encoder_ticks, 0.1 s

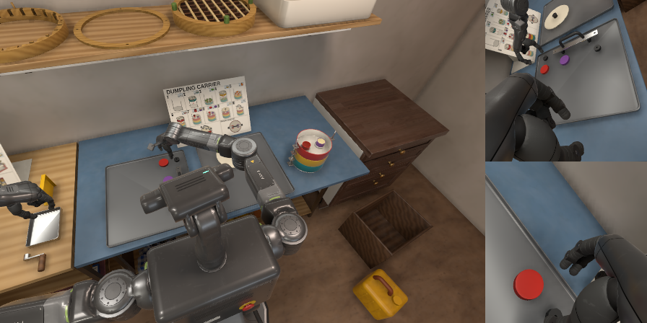R joints 91 3 -94 53 70 -54 36, 660 50 83, -1 0 -100, 93 37 -1, 60, tips 15 9 125, 24 84 125, 6 84 126, -10 40 66, -22 39 59. L joints 95 85 -64 89 123 -98 -55, 370 447 271, 0 0 -100, -34 94 0, 18, tips 15 -23 124, 15 -70 125, 6 -44 74, -10 -40 66, -22 -40 59. Torso joints 263. Base. Camera -168 30 985, 57 -26 -78, -36 -93 5
3087,2084,978,2647,2847,1438,2453,60,15,9,125,24,84,125,6,84,126,-10,40,66,-22,39,59,3131,3014,1317,3065,3450,931,1421,18,15,-23,124,15,-70,125,6,-44,74,-10,-40,66,-22,-40,59,263,0,0,2048

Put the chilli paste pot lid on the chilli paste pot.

3083,2066,977,2621,2845,1448,2448,60,15,10,125,24,84,125,6,84,126,-10,41,66,-22,39,59,3131,3013,1317,3067,3451,932,1423,18,15,-23,125,15,-70,125,6,-43,74,-10,-40,66,-21,-40,59,262,0,0,2048
